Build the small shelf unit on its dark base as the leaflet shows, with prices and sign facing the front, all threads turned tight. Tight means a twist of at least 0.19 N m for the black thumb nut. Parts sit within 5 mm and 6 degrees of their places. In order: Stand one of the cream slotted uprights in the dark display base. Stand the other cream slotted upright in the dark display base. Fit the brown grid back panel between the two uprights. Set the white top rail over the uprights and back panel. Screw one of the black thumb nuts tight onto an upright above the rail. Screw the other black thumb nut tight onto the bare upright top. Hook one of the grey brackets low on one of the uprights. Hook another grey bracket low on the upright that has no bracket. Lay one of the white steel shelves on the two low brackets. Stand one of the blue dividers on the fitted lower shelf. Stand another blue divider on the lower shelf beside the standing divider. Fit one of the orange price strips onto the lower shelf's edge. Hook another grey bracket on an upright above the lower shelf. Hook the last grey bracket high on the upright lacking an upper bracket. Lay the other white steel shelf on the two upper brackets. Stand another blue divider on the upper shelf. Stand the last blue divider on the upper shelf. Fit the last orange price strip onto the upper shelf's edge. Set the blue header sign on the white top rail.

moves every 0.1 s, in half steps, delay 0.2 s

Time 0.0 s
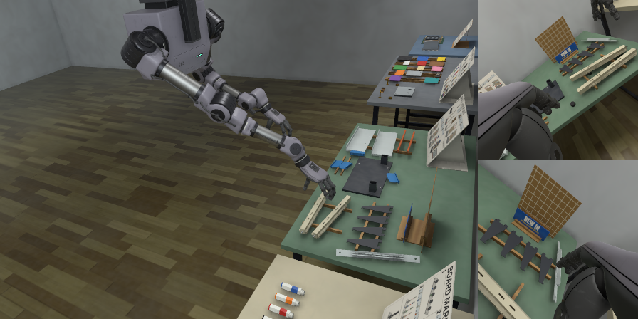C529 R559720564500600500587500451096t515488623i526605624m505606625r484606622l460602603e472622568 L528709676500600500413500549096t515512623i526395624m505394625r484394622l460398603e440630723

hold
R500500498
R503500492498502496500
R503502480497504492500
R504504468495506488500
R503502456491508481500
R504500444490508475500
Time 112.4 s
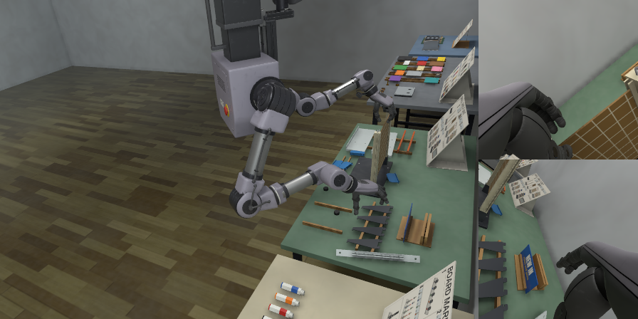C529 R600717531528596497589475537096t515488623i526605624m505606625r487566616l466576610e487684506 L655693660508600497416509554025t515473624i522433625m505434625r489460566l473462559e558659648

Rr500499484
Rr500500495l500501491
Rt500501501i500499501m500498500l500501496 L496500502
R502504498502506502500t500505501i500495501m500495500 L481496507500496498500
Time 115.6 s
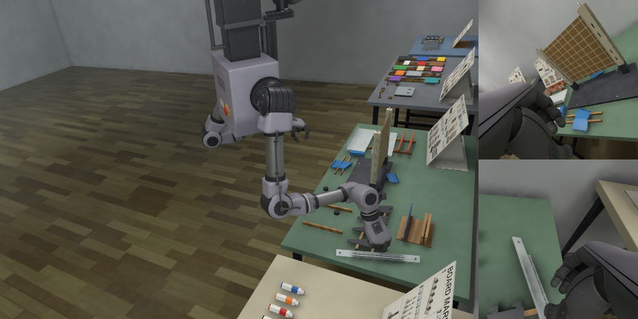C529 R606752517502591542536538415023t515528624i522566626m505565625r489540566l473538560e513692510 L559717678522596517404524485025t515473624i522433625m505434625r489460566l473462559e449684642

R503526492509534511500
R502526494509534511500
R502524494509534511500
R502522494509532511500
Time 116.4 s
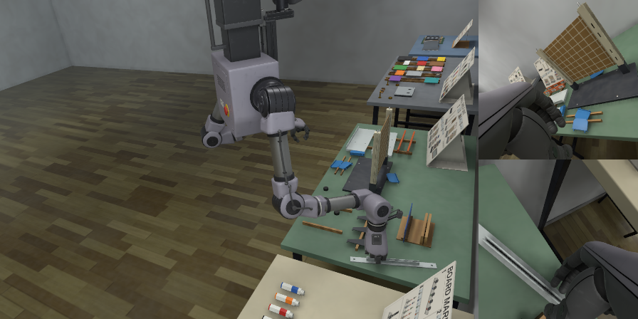C529 R607762515511585551486552416023t515528624i522566626m505565625r489540566l473538560e523692510 L559717678522596517404524485025t515473624i522433625m505434625r489460566l473462559e449684642

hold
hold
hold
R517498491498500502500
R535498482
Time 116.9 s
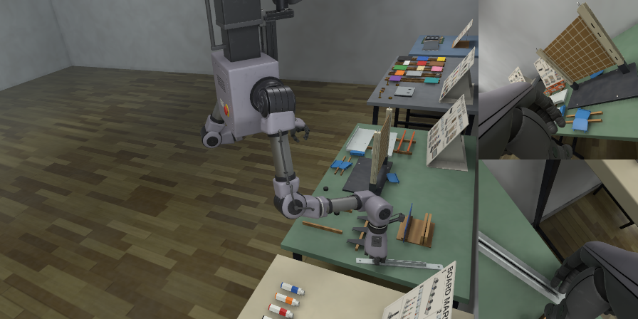C529 R607764515513584552481554418023t515528624i522566626m505565625r489540566l473538560e525691509 L559717678522596517404524485025t515473624i522433625m505434625r489460566l473462559e449684642

R560498476496498500500
R572500473494498500500
R565504483
R551506492
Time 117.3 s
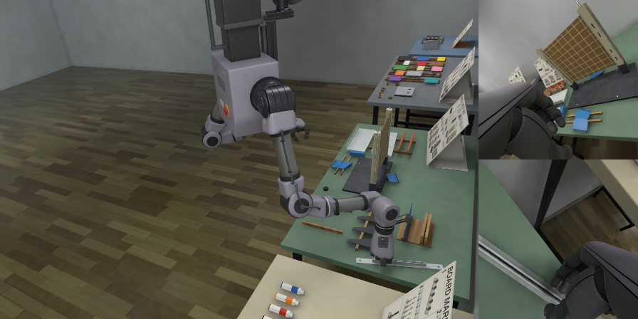C529 R614764511512585551481552417023t515528624i522566626m505565625r489540566l473538560e532691509 L559717678522596517404524485025t515473624i522433625m505434625r489460566l473462559e449684642

R526504496498500500500
hold
hold
hold
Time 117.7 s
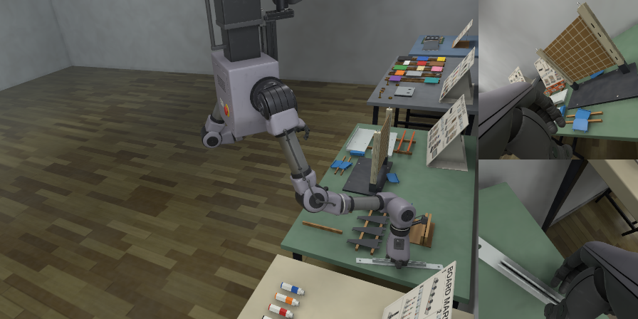C529 R625764509511586549481551416023t515528624i522566626m505565625r489540566l473538560e544689512 L559717678522596517404524485025t515473624i522433625m505434625r489460566l473462559e449684642

R500506502
R500510504
R499514508
R499516510
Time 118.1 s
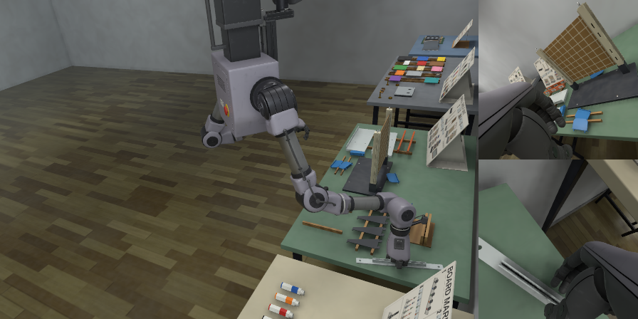C529 R625765509512586549481550416023t515528624i522566626m505565625r489540566l473538560e544689512 L559717678522596517404524485025t515473624i522433625m505434625r489460566l473462559e449684642

R501518510502500500500
R501518508
R501516508
R501514508
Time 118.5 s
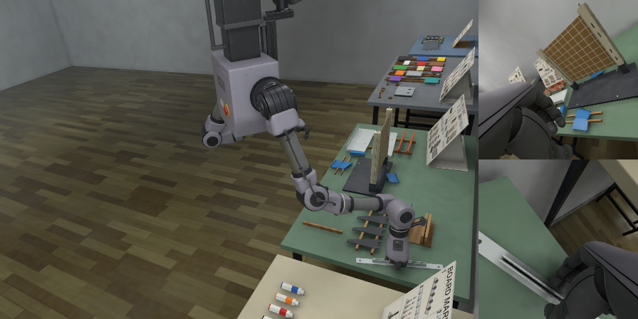C529 R625768511512586550481551416023t515528624i522566626m505565625r489540566l473538560e545689514 L559717678522596517404524485025t515473624i522433625m505434625r489460566l473462559e449684642

R501512508i500501500
R499512508
Rt500501500i500503501m500501501
R497510510t500504500m500498501
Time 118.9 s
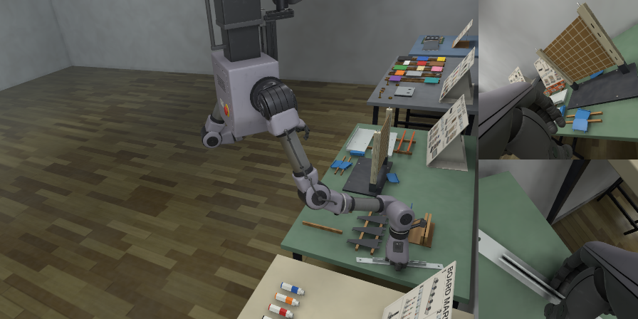C529 R625770511512586549481551416020t515528624i522562625m505564624r489540566l473538560e546689516 L559717678522596517404524485025t515473624i522433625m505434625r489460566l473462559e449684642

hold
Rt500504500m500498501
Rt500504500m500500501
Rt500504500m500503501
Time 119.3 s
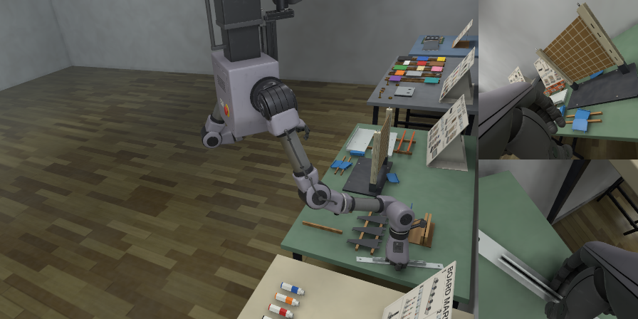C529 R626771511512586549481551416014t515531624i522560624m505560624r489540566l473538560e547689516 L559717678522596517404524485025t515473624i522433625m505434625r489460566l473462559e449684642

Rt500504500
Rt500504500
Rt500501500i500504501
Rt500506498i500500501m500499500r500500499l500500499
Rr500500498l500500498
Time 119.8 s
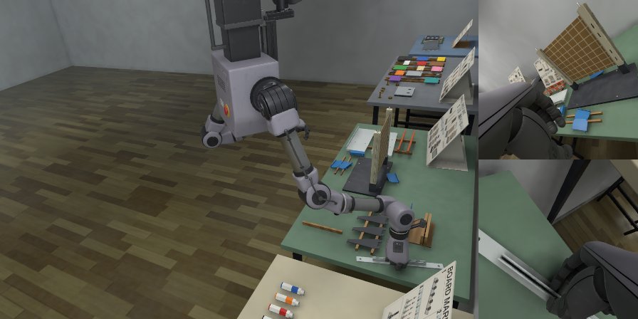C529 R626771511512586549481551416008t515536624i522559624m505560624r489540565l473538559e547689516 L559717678522596517404524485025t515473624i522433625m505434625r489460566l473462559e449684642

Rm500498500
R497506508t501506498i500501500r500500498
R497504508l500500499
R498498506
R496488502
R498478500
R500474500
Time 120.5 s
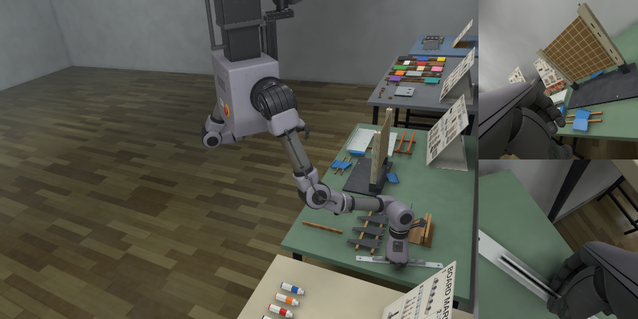C529 R625771512511586550481551416008t515537624i522560624m505560624r489540563l473538557e546689516 L559717678522596517404524485025t515473624i522433625m505434625r489460566l473462559e449684642

R500478500t500502500i500499500r500501499
R500488500t500503499m500499500l500501499
Rt499496502i500501501m500500501r500500503l500500503
Rt499498502i500499501m500498501
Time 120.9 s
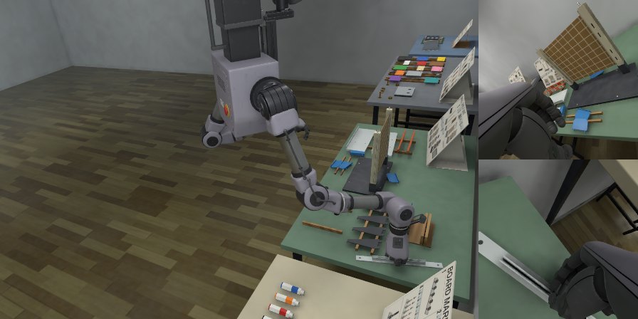C529 R625766512512586550481551416002t516542622i522560624m505558624r489540563l473538557e544689515 L559717678522596517404524485025t515473624i522433625m505434625r489460566l473462559e449684642

Ri500498501m500497501
Rt500502501i500496501m500496501
Rt500494500i500499500m500502500
Rt500490500i500504500m500507500
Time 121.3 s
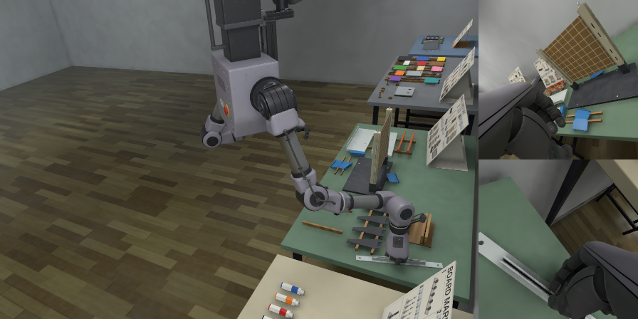C529 R625765512512586550481551416002t515541624i522559625m505556625r489540566l473538560e544689515 L559717678522596517404524485025t515473624i522433625m505434625r489460566l473462559e449684642

Rt500488500i501508500m500511500
Rt500491500
hold
hold
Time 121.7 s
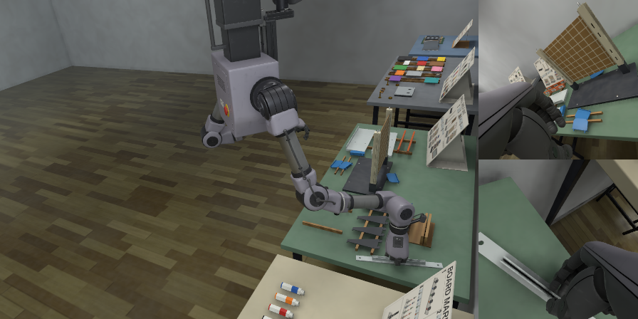C529 R625765512512586550481551416014t515533624i522562626m505562625r489540566l473538560e544689515 L559717678522596517404524485025t515473624i522433625m505434625r489460566l473462559e449684642

hold
hold
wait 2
R500496498492502501500
R500494496486502503500
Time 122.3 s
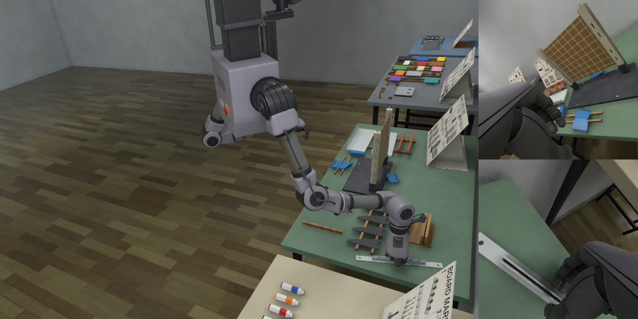C529 R625765512512586550481551416023t515528624i522565626m505566625r489540566l473538560e544689515 L559717678522596517404524485025t515473624i522433625m505434625r489460566l473462559e449684642

R502492496482502503500
R500492494484502503500
R500496496490502501500
hold
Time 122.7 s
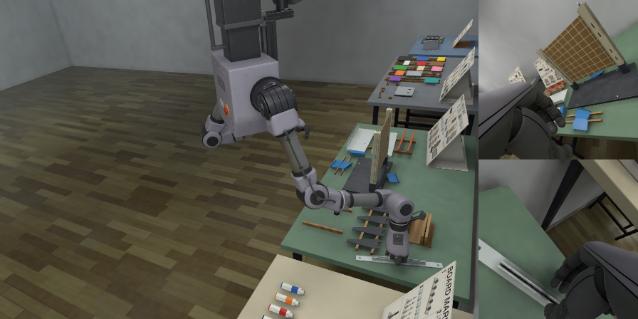C529 R625764511511591541479542412023t515528624i522565626m505566625r489540566l473538560e545689517 L559717678522596517404524485025t515473624i522433625m505434625r489460566l473462559e449684642

hold
hold
R500504500
R500510502498500502500
R500514504
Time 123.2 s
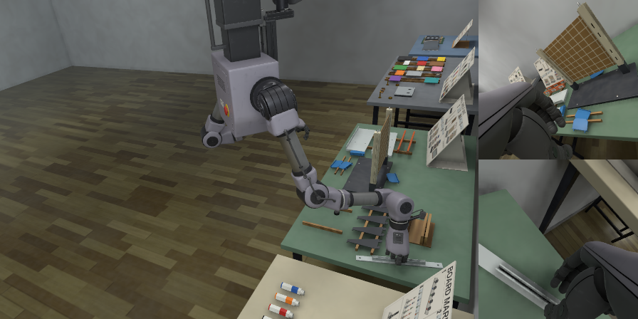C529 R625764511511592538478540411023t515528624i522565626m505566625r489540566l473538560e546689519 L559717678522596517404524485025t515473624i522433625m505434625r489460566l473462559e449684642

R502516506
R500518506
R500518506
R502518506
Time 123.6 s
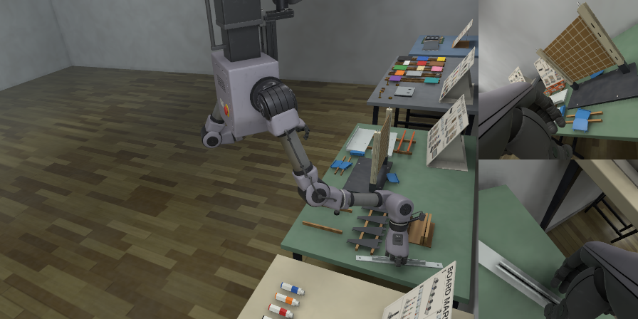C529 R625767512510592537478539410023t515528624i522565626m505566625r489540566l473538560e547689520 L559717678522596517404524485025t515473624i522433625m505434625r489460566l473462559e449684642

R502514506
R502510504
R500508502
R500506502i500501499
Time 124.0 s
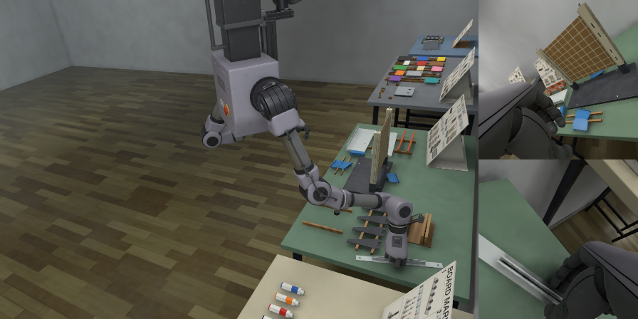C529 R626771513510592537478539410023t515528624i522565626m505566625r489540566l473538560e548689522 L559717678522596517404524485025t515473624i522433625m505434625r489460566l473462559e449684642

hold
hold
Rt500502500i500499500m500498500
Rt500505500i500497501m500495500
Rm500495500
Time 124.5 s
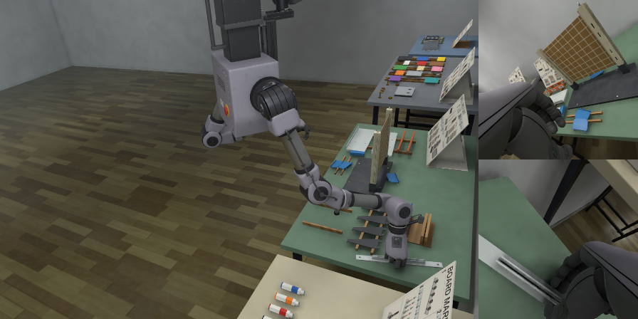C529 R626771513510592537478538410023t515528624i522566625m505566625r489540566l473538560e549689523 L559717678522596517404524485025t515473624i522433625m505434625r489460566l473462559e449684642

Rt500504500i500496500m500494500
Rt500499500i499494500m500500499
hold
Rt500504499i500499499m500498499
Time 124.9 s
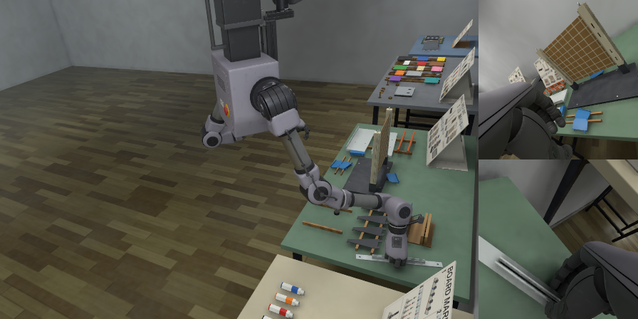C529 R626771513510592537478538410017t515530625i522563626m505562626r489540566l473538560e549689523 L559717678522596517404524485025t515473624i522433625m505434625r489460566l473462559e449684642

Rt501512497i500497498m500494499r500500499l500500499
Rt501513496i500497498m500493498r500500498l500500497
Rt501513497i500496499r500500497
Rt501512497m500493497r500500497l500500497
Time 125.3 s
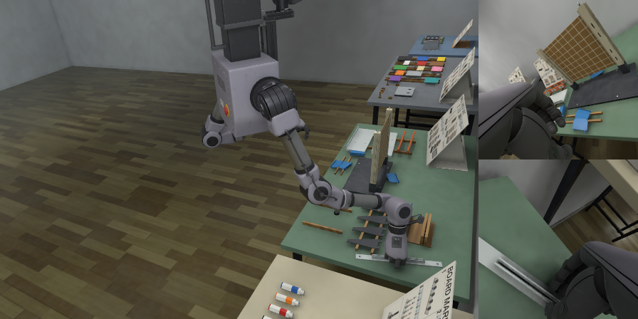C529 R626771513510592537478538410015t515530625i522559625m505561625r489540566l473538560e549689523 L559717678522596517404524485025t515473624i522433625m505434625r489460566l473462559e449684642

R500498500i500496499m500493497l500501498
R500492500t501511497i500495498m500492497r500501498
R500484500t502512496i500494498m500491496l500501499
R500476500t502513496i500494498m500495498r500501498l500500499
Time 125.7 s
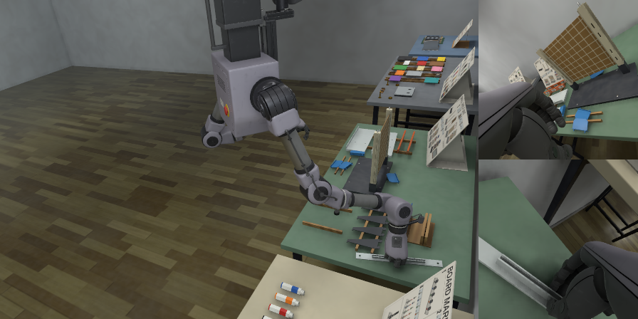C529 R626771513510592537478539410010t515534624i521558625m505560625r489540562l473538556e549689523 L559717678522596517404524485025t515473624i522433625m505434625r489460566l473462559e449684642

R500472500t502514495i499493498m500495498
R500476500t501515495i499492497m500494498l500500499
R500486500t501516494i499491496m500493497r500500499
Rt502517494i499490497m500492497
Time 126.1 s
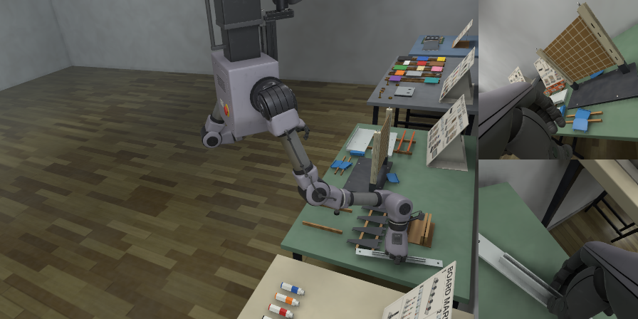C529 R625767513510592537478538410005t515537623i521558625m505557624r488542560l473539555e547689522 L559717678522596517404524485025t515473624i522433625m505434625r489460566l473462559e449684642

Rt502518493i499490496m500491496r500500499l500500499
Rt503519492i499489496
R502498500500498500500t503521492i499488496m500490496r500500499l500501499
R504494498500492500500
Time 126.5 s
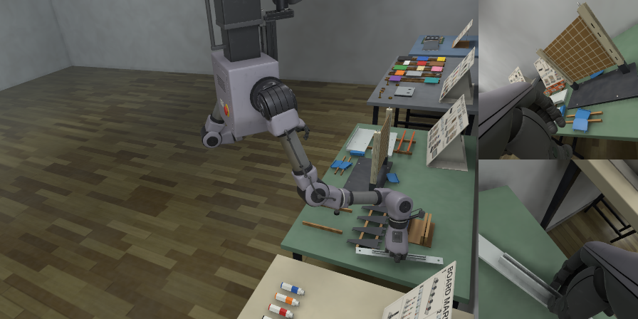C529 R625765513510592537478538410005t515537623i521557625m505557625r488542559l473539554e546689521 L559717678522596517404524485025t515473624i522433625m505434625r489460566l473462559e449684642

R506488496502486498500t503523491i499487495m500489495l500501499
R508482495504478496500t503523490i499486494m500488494r500501499
R510478495504472496500t503524489i499485494
R512472495506466496500t503525488i499485493m500487493l500500499
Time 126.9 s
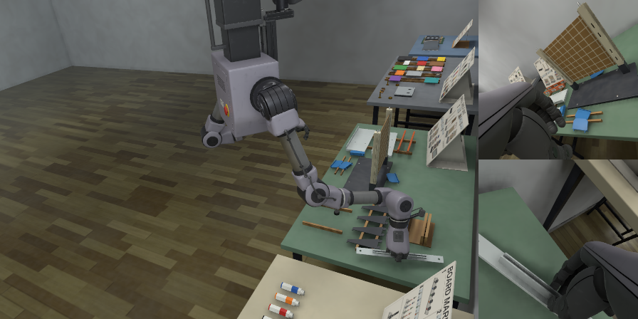C529 R626764513508592538483539409004t515538623i521557625m505557625r488542558l472540553e546689520 L559717678522596517404524485025t515473624i522433625m505434625r489460566l473462559e449684642

R514468495506462496500t503526488r500500499
R512468495506462494500t503527487i499484493
R512468495504462494500
R512468497504462494500
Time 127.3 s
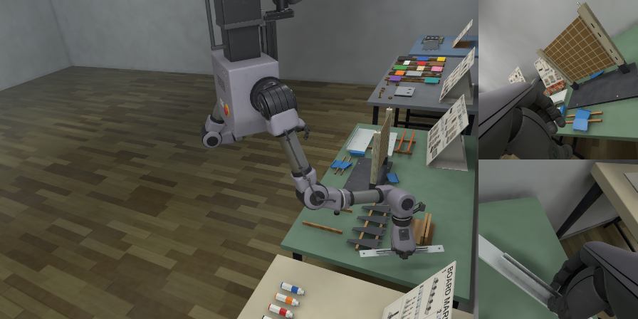C529 R628758512501590543506543410004t515538623i521557625m505556625r488543557l472540552e545689516 L559717678522596517404524485025t515473624i522433625m505434625r489460566l473462559e449684642

R514468499504464496500
R514466499506464496500
R514464499504462494500
R512466499504462494500
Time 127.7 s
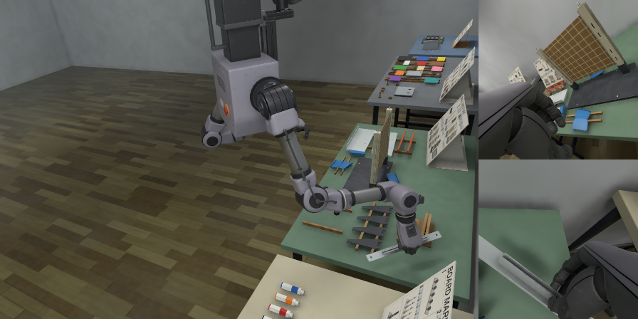C529 R630752512492589545532545417004t514538623i521557625m505557625r488542557l472540551e544689511 L559717678522596517404524485025t515473624i522433625m505434625r489460566l473462559e449684642

R512466503504462494500
R512464503504462494500
R512464503504462494500
R510464501504462494500
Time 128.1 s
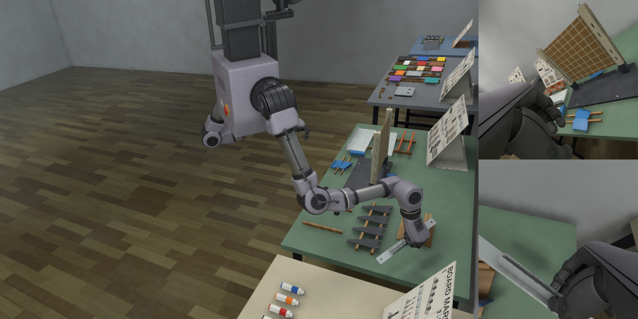C529 R633745512483588544555546430004t514538623i521557625m505557625r488542557l472540551e544687506 L559717678522596517404524485025t515473624i522433625m505434625r489460566l473462559e449684642

R510464503504464494500
R510464503504464494500
R510462505502462494500
R510462505503462492500
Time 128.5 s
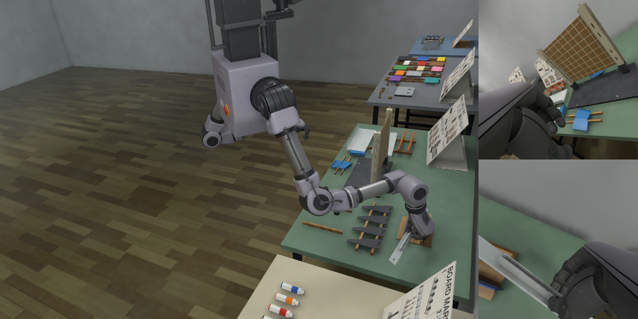C529 R635737512474588540574545450004t514538623i521557625m505557625r488542557l472540551e546685501 L559717678522596517404524485025t515473624i522433625m505434625r489460566l473462559e449684642

R508464505505462492500
R506464504504462494500
R506462504502462494500
R508462507503462492500
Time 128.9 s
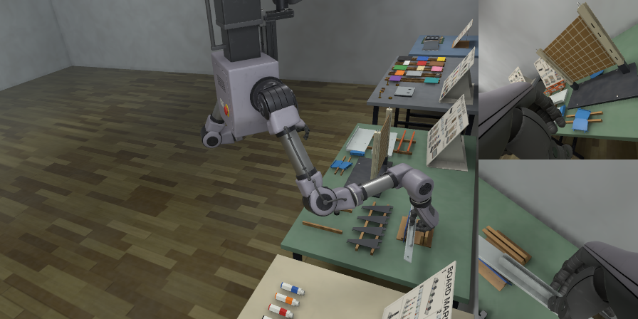C529 R636729513468589534587541474004t514538623i521557625m505557625r488542557l472540551e548682496 L559717678522596517404524485025t515473624i522433625m505434625r489460566l473462559e449684642

R506464504505462492500
R504464504505464492500
R504462504505464492500
R502462506505462492500
